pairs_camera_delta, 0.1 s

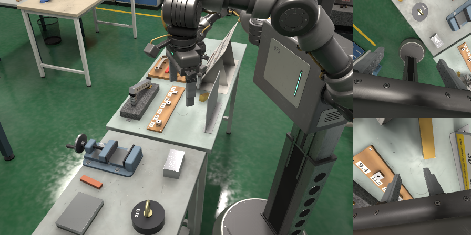R 95 -180 1755, -3 82 58, 85 33 -42, 47. L 12 -75 843, -1 78 63, -35 -59 73, 110. Base. Camera 1914, 1 -78 -63

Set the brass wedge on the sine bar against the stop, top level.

R: position x=+49 y=+12 z=+15 rotation rx=+3.0 ry=+2.7 rz=+0.8 | L: position x=+0 y=+0 z=+0 | base forward=+0 left=+0 turn_left=+0.0
